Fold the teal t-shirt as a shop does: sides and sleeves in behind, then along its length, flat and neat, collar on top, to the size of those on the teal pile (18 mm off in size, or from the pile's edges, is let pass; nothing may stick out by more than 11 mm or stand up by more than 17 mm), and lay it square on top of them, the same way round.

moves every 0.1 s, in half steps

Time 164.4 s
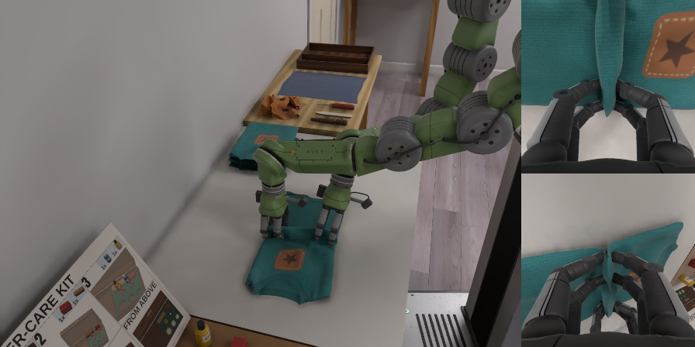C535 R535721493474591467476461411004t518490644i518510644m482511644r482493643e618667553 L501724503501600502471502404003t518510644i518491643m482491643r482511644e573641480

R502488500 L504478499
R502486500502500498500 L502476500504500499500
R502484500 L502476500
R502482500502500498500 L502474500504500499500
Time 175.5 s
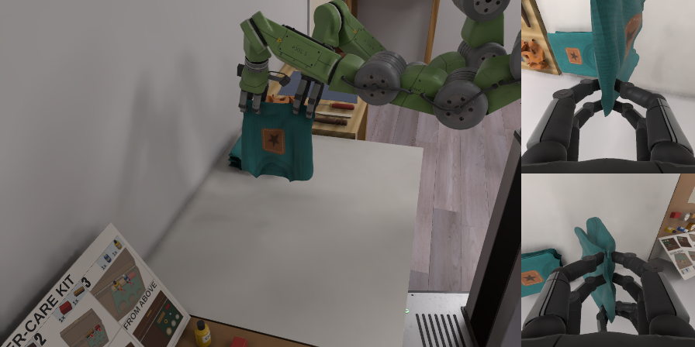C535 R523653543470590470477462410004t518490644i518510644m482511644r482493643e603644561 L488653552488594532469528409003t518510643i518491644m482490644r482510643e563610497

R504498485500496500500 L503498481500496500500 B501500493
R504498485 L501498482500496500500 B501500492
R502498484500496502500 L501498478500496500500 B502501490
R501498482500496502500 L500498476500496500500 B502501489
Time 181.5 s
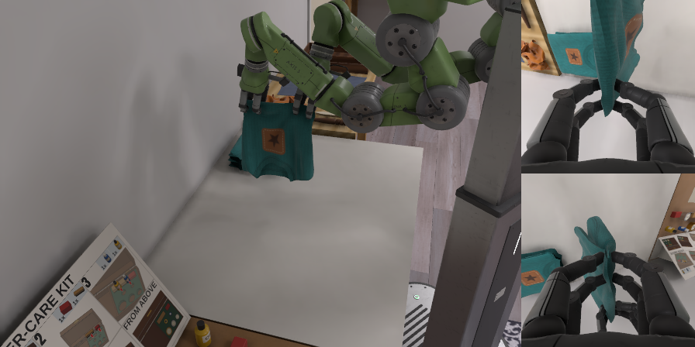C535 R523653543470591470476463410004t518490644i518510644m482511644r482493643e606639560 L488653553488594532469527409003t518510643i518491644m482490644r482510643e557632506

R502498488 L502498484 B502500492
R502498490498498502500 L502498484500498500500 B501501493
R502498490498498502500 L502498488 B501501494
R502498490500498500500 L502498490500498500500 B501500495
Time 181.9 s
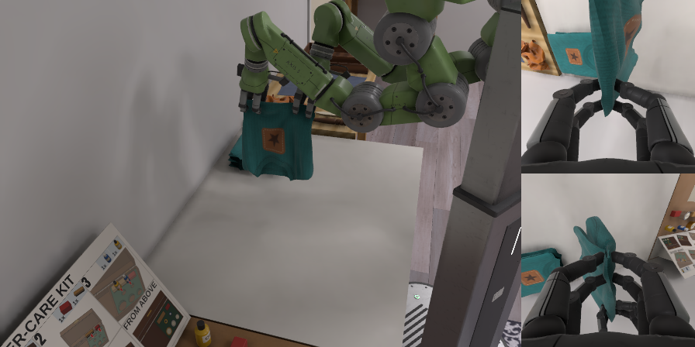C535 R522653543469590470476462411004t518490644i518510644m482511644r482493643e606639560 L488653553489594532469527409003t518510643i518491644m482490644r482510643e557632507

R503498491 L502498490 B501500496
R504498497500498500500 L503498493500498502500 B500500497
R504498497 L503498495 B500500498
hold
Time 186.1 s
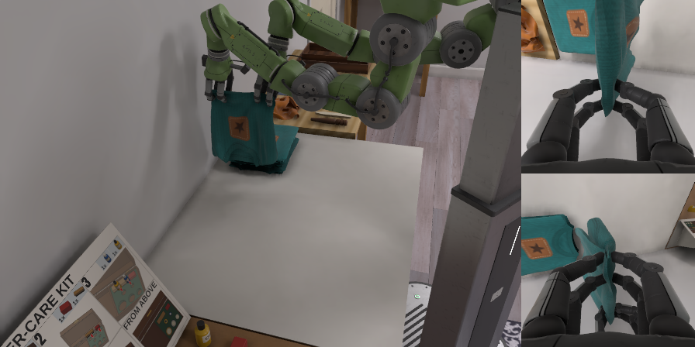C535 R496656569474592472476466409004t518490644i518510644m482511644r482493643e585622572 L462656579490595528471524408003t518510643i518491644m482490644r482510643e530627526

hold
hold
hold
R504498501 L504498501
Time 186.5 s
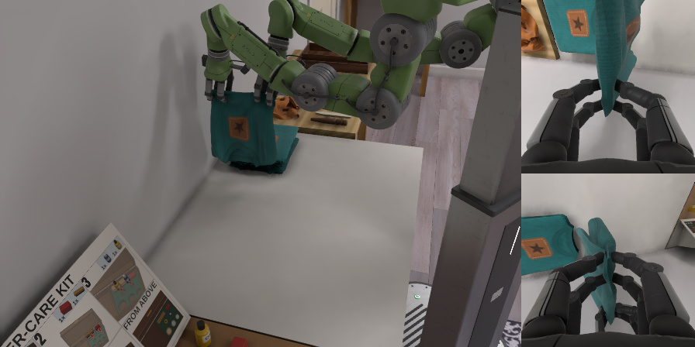C535 R496656569474592472476466409004t518490644i518510644m482511644r482493643e585622572 L462656579490595528471524408003t518510643i518491644m482490644r482510643e530627526

R507498503 L506498501
L506498501
R506498499
hold
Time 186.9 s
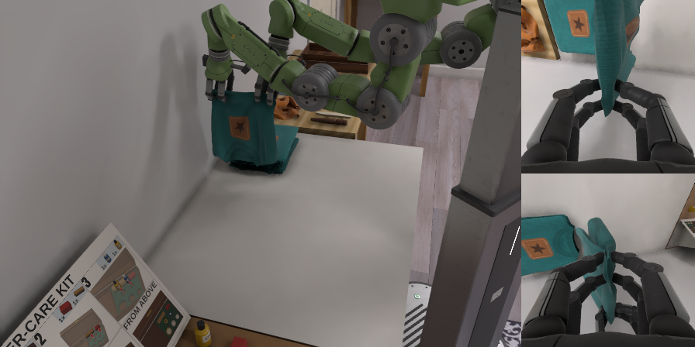C535 R497656569474592472476466409004t518490644i518510644m482511644r482493643e585623572 L463656579490595528471524408003t518510643i518491644m482490644r482510643e531627526

hold
hold
hold
R504496499 L504496499
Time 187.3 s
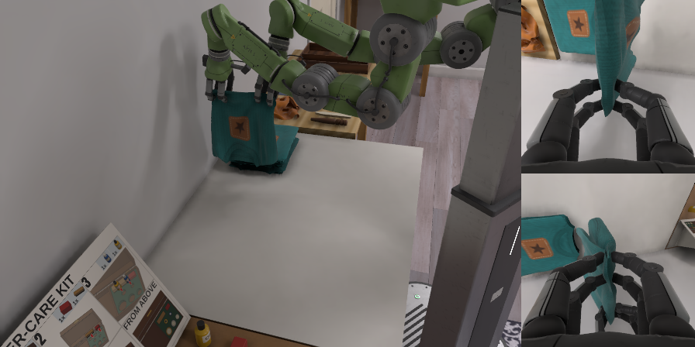C535 R497656569474592472476466409004t518490644i518510644m482511644r482493643e585623572 L463656579490595528471524408003t518510643i518491644m482490644r482510643e530627526

hold
hold
Re494502501 Le492506503
Re492506501 Le491510505
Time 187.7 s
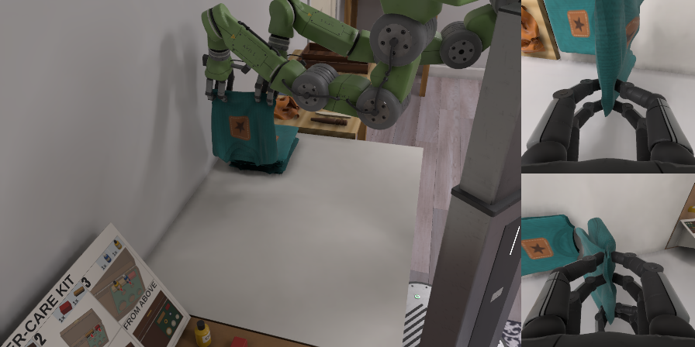C535 R497656569474592472476466409004t518490644i518510644m482511644r482493643e585623572 L463656579490595528471524408003t518510643i518491644m482490644r482510643e530628526

Re490510503 Le491510505
Re490510503 Le491508505
R504496499e492508503 Le491508505
Re492504503 L504494499e493504505
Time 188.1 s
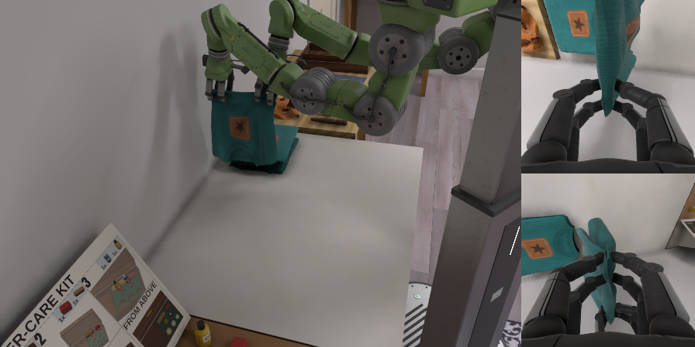C535 R496656569474592472476466409004t518490644i518510644m482511644r482493643e584626572 L463656579490595528471524407003t518510643i518491644m482490644r482510643e529630527

Re494502503 Le495502505
Re494500503 Le494502503
Re494500503 Le494502503
hold
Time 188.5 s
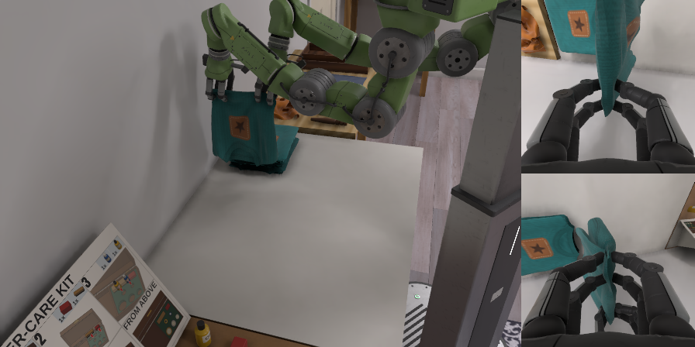C535 R497656569474592472476466409004t518490644i518510644m482511644r482493643e584627572 L463656579490595528471524408003t518510643i518491644m482490644r482510643e529631527

hold
hold
hold
hold
hold
Re496498503 Le496500503
hold
hold
hold
hold
Re496498503 Le496500503
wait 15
R504496499 L504496499
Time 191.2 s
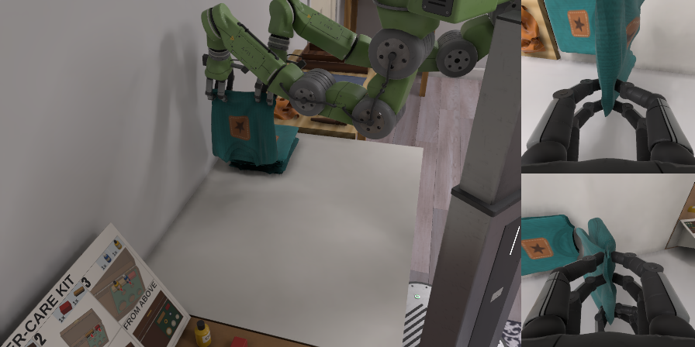C535 R497656569474592472476466409004t518490644i518510644m482511644r482493643e584627572 L463656579490595528471524408003t518510643i518491644m482490644r482510643e529631527

Re496502503 Le494502503
Re494506503 Le493506505
Re492508503 Le493508505
Re492506503 Le493506505
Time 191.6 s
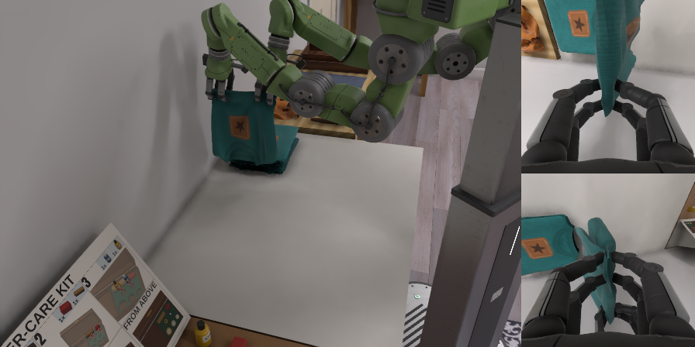C535 R496656569474592472476466409004t518490644i518510644m482511644r482493643e583628572 L463656579490595528471524407003t518510643i518491644m482490644r482510643e528632528

Re494504503 Le494504503
Re494502503 Le494500503
hold
hold
Re496498503 Le496500503
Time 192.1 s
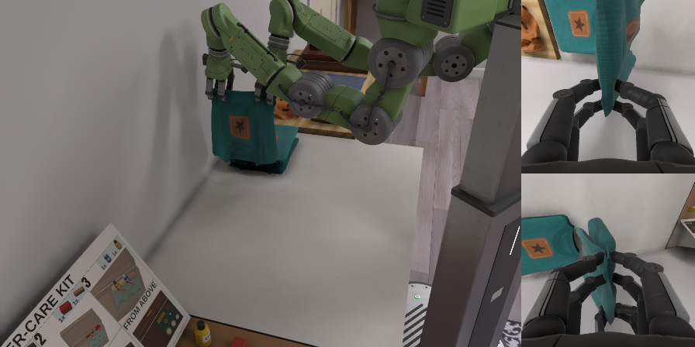C535 R497656569474592472476466409004t518490644i518510644m482511644r482493643e582629573 L463656580490595528471524408003t518510643i518491644m482490644r482510643e528633528

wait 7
Re496498503 Le496500503
hold
hold
hold
hold
hold
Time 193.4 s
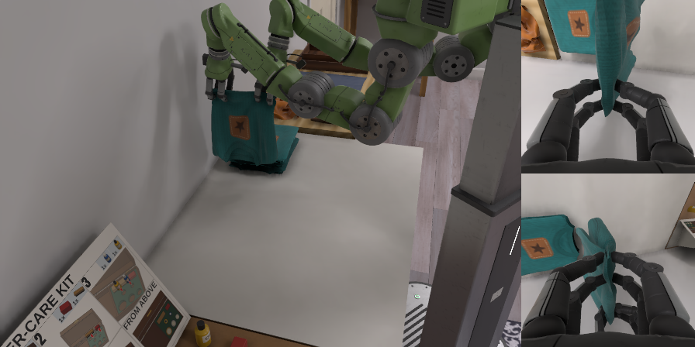C535 R497656569474592472476466409004t518490644i518510644m482511644r482493643e582630573 L463656580490595528471524408003t518510643i518491644m482490644r482510643e528633528

hold
hold
hold
hold
hold
hold
hold
L504496499
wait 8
R504506499e498506500 L504506499e496508503
R504522499e498520500 L504520499e496524503
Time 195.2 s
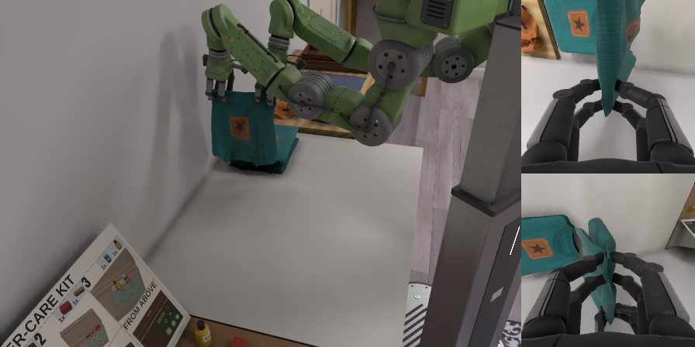C535 R497657569474592472476466409004t518490644i518510644m482511644r482493643e582630573 L463657580490595528471524408003t518510643i518491644m482490644r482510643e528634528

R504534499e498534500 L504534499e496536501
R504536499e496538503 L502536500e496538501
R502528500e496530503 L502528500e496530501
R504512499 L504510499
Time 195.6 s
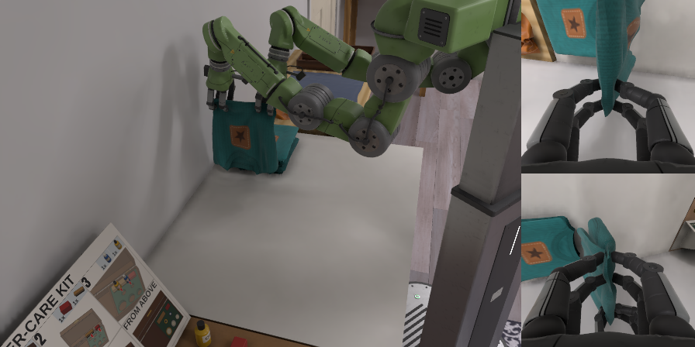C535 R496665569474592472476466409004t518490644i518510644m482511644r482493643e582638573 L463664580490595528471524408003t518510643i518491644m482490644r482510643e528641528

hold
hold
hold
hold
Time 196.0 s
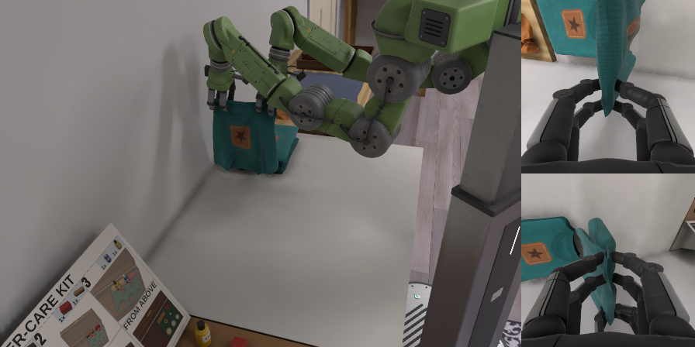C535 R497664569474592472476466409004t518490644i518510644m482511644r482493643e582639573 L463664580490595528471524408003t518510643i518491644m482490644r482510643e528641528

hold
hold
R505500503 L505502503
R507504509 L507504507
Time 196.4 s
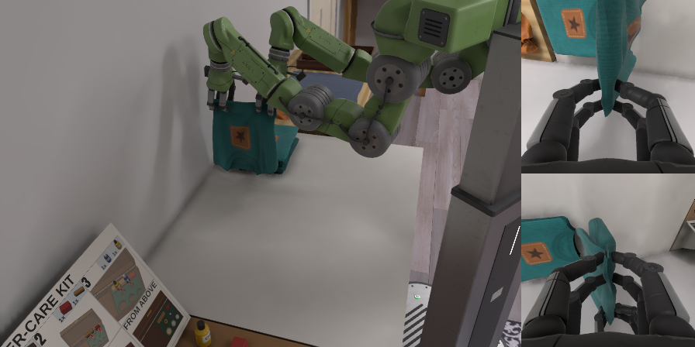C535 R497665570474592472476466409004t518490644i518510644m482511644r482493643e582639573 L463665580490595528471524407003t518510643i518491644m482490644r482510643e528642528

R508508513 L508506511
R508508515 L508510515498500500500
R509510517502500500500 L509512519
R511512521 L511512521
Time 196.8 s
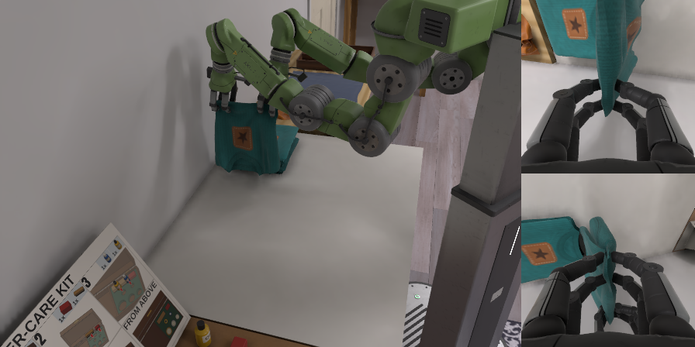C535 R498667574474593473476466409004t518490644i518510644m482511644r482493643e583640574 L464667584490596527471523407003t518510643i518491644m482490644r482510643e528643530

R512514523 L511512521498500502500
R512514525502500500500 L512514523
R512516526 L512516526498500500500
R512516528502500500500 L512518528498500500500
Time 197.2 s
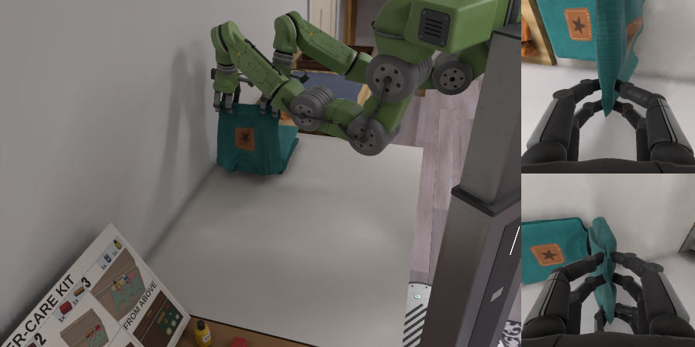C535 R500671579474593474476467409004t518490644i518510644m482511644r482493643e585642576 L466671589490596525471521407003t518510643i518491644m482490644r482510643e529645533

R513516530 L513516530
R515518530502500500500 L515516530498500500500
R515518532 L515516530
R513516532502500500500 L513516532498500502500
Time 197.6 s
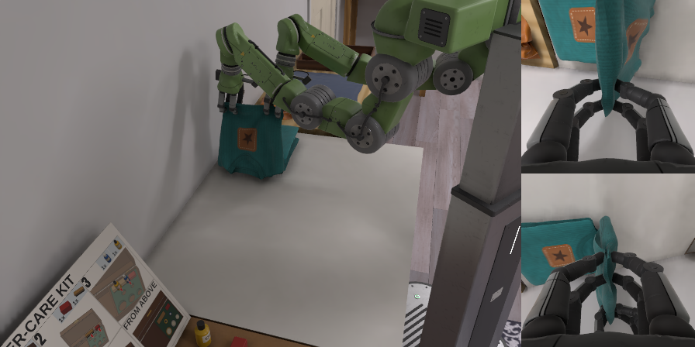C535 R502675587475593475476469408004t518490644i518510644m482511644r482493643e587644579 L468676596489597524471520406003t518510643i518491644m482490644r482510643e530646536

R513516532 L513518532496500503500
R515516534502502500500 L513516532
R515516534 L513514532498500500500
R513516532504500499500 L515516532496500501500
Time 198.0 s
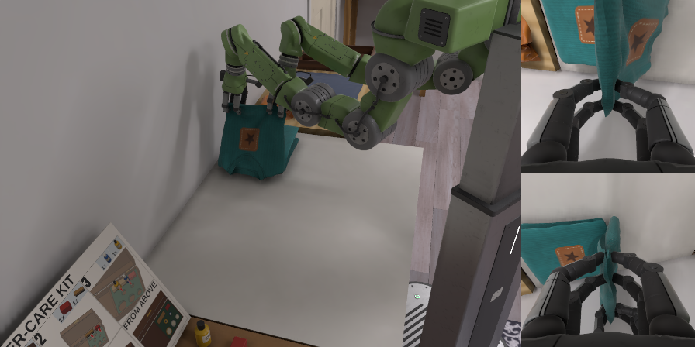C535 R504679594475594476475470408004t518490644i518510644m482511644r482493643e588646583 L470680604489597521471517406003t518510643i518491644m482490644r482510643e530646541

R513516530 L513514532
R513514530 L513514530498500502500
R513512530 L512512528498500502500
R512512528502500500500 L512510528498500502500
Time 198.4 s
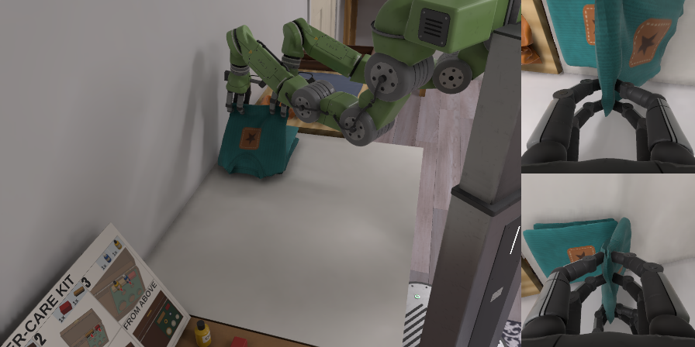C535 R506683601475594477476471407004t518490644i518510644m482511644r482493643e590646586 L472683611488597519471515406003t518510643i518491644m482491644r482510643e531646545

R512510525 L512510526498500502500
R512510523 L512508525498500502500
R509508521502502500500 L511506521498500500500
R509506519 L509506519
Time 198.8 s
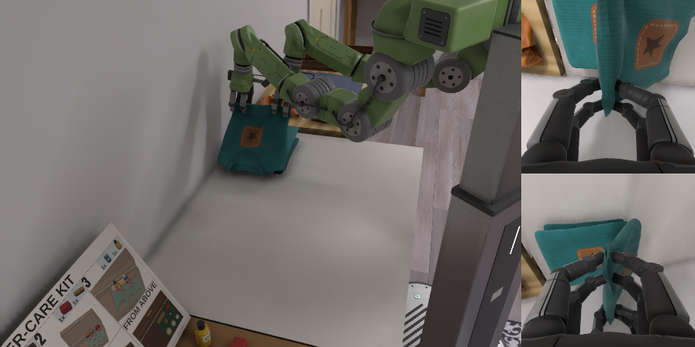C535 R508685606476595478475472407004t518490644i518510644m482511644r482493643e591647588 L474686616487598517471513405003t518510643i518491644m482491644r482510643e531645549

R508504515 L508504515
R508502511 L506502511498500502500
R505500507 L505500505
R504498501
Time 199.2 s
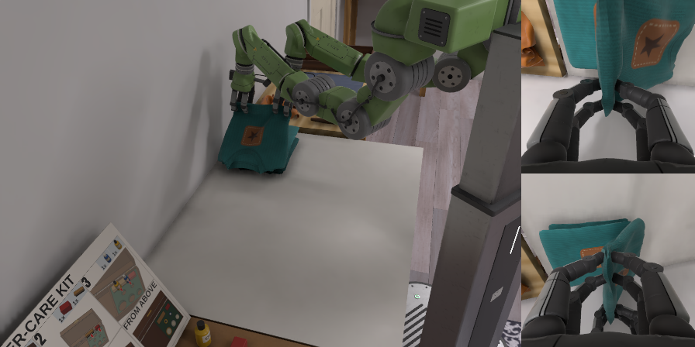C535 R508686609476595478475472407004t518490644i518510644m482511644r482493643e591647589 L475687618487598516471512405003t518510643i518491644m482491644r482510644e532645551

hold
hold
hold
hold
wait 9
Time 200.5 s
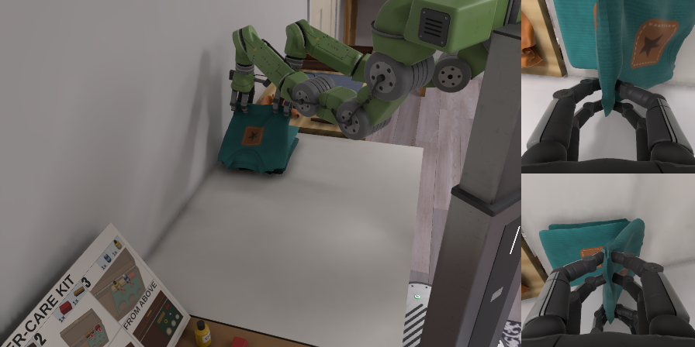C535 R508686608476595479475473407004t518490644i518510644m482511644r482493643e591647589 L475687618487598517471512405003t518510643i518491644m482491644r482510644e532645551

R504504499 L504502499e497504505
R504516499e498514502 L504516499e495520505
R504532499e498528502 L504532499e497534505
R502542500e498538502 L502540500e496540503
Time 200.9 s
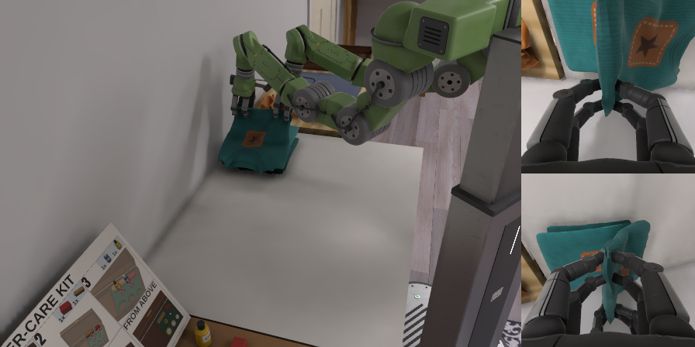C535 R509692608476595479475473407004t518490644i518510644m482511644r482493643e591651589 L475692618487598516471512405003t518510643i518491644m482491644r482510644e532649551

R502544500e498542502 L502542500e496542503
R504536499e496538503 L502536500e497538505
R504522499e496526503 L504522499e497526505
hold
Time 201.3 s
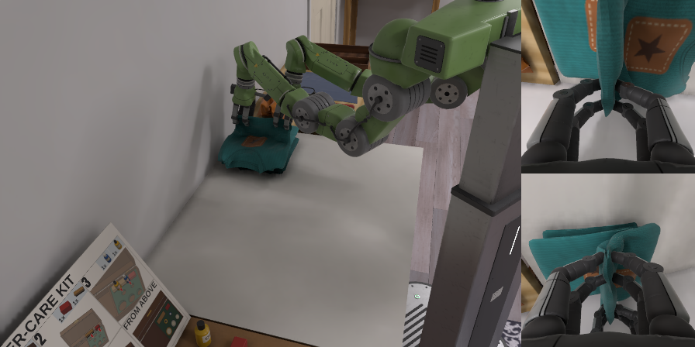C535 R508699609476595479475473407004t518490644i518510644m482511644r482493643e591659589 L475699618487598517471512405003t518510643i518491644m482491644r482510644e532658551

L504498497500500500500
hold
hold
hold
hold
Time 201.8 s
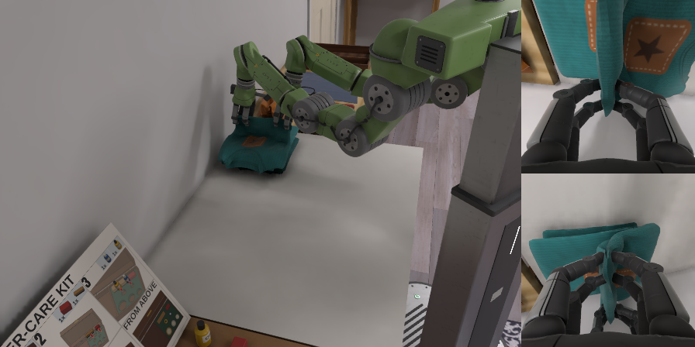C535 R508699609476595479475473407004t518490644i518510644m482511644r482493643e591659589 L475699618487598516471512405003t518510643i518491644m482491644r482510644e531658551

hold
hold
R505500503 L505500503
R507504507 L505502507498500500500
R508508511 L508506511
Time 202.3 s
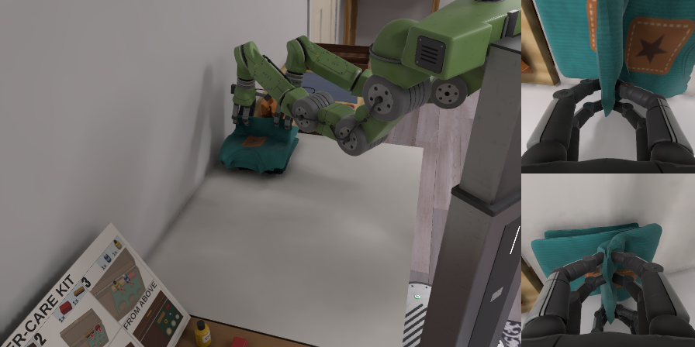C535 R509700610476595479475473407004t518490644i518510644m482511644r482493643e591659589 L475699619487598516471511405003t518510643i518491644m482491644r482510644e531657552

R508508513 L508508515498500502500
R509510517 L509508517
R509510519500500502500 L509508519496500503500
R509510519 L511512521496498503500
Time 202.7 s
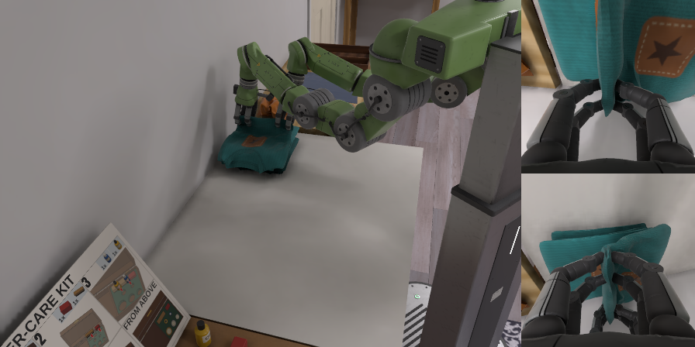C535 R510702613475594479475472407004t518490644i518510644m482511644r482493643e592660591 L476702623485598513471509405003t518510644i518491644m482491644r482510644e532657554

R509512521 L512510523496498503500
R512512523 L512510523496500503500
R512512525500500502500 L510510523496500503500
R512510525 L510510523
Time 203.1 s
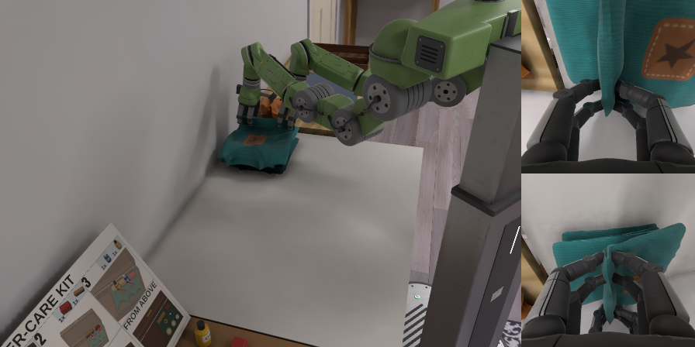C535 R512705619475594479475472407004t518490644i518510644m482511644r482493643e593661593 L478705629484598510472506404003t518510643i518491644m482491644r482510644e532654559

R510510523502500502500 L512510525498500502500
R510510523 L512508525497500505500
R512510523 L510508523
R511508521500500502500 L509508521498500502500
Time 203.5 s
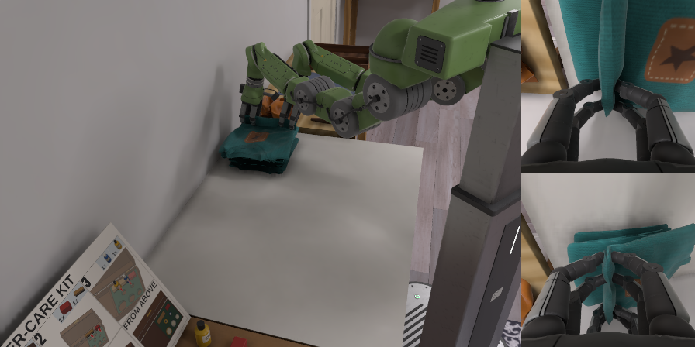C535 R513708624474594479476473407004t518490644i518510644m482511644r482493643e594661596 L479708634482598508472503404003t518510643i518491644m482491644r482510644e533651563

R509506521 L509508519498500502500
R509506521 L509506519498500502500
R509506517 L511506517498500502500
R508506515 L510506515
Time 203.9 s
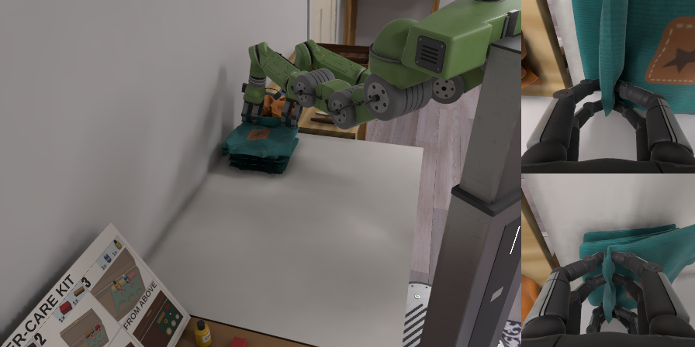C535 R514709628473594479476473407004t518490644i518510644m482511644r482493643e595660598 L481709638481598507472501404003t518510643i518491644m482491644r482510644e533647567

R508506515 L508504513498500502500
R506504513500500502500i500460471 L505504509
R505504509 L505504507
L505504503
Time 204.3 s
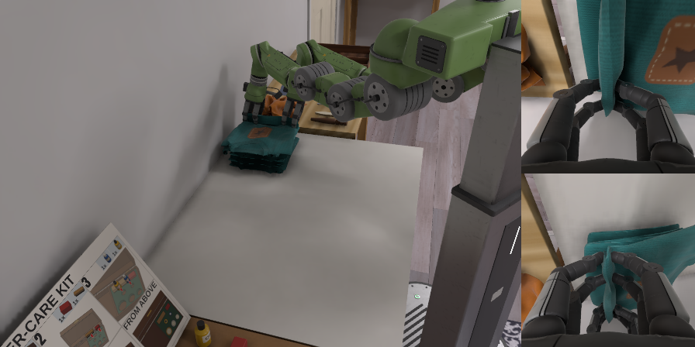C535 R515710631473594479476472407004t518490644i518510644m482511644r482492643e595660599 L481709641480598506472500404003t518510643i518491644m482491644r482510644e533643570

hold
R502502500
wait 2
R504504501 L506504501
R505504503502502500500 L507506503
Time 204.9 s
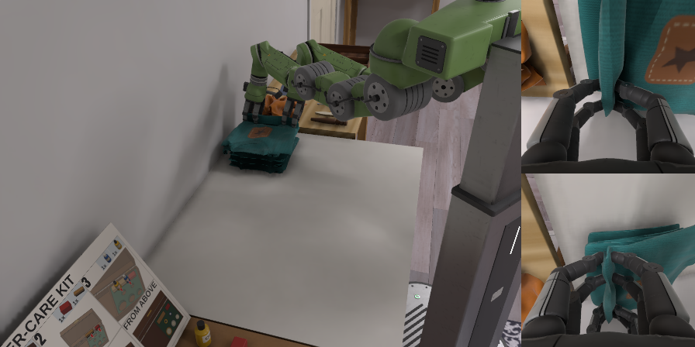C535 R515710631473594479476472407004t518490644i518510644m482511644r482492643e595660599 L481709641480598506471500404003t518510643i518491644m482491644r482510644e533643571

R505504505 L507506503
R503504506m500460472 L507504503i500539472m500539472
R503502506t500520489i500469482m500469482r500528483 L507506503500498500500t500481490i500530482m500530482r500470482
Rt500505498i500490496m500489496r500508497 L507504503t500496498i500509496m500509496r500490496
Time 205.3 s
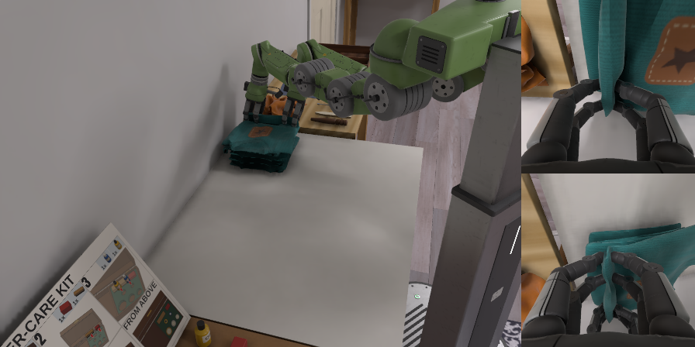C535 R516710632473594480475473407004t518490644i518510644m482511644r482492643e595659600 L482709642480598506472500404003t518510643i518491644m482491644r482510644e533640572

R505500503t500490502i500510502m500509502r500488503 L507502503t500510502i500489502m500490502r500509502
R505500503t500492502i500509502m500508502r500489503 L506502501t500509504i500490503m500490503r500509503
R505498503t500487502i500516502m500515502r500483502 L506502501t501515503i500483502m500484502r500516502
R505496503t500491502i500510502m500507501r500493501 L504500499t501511503i500491501m500492501r500509501
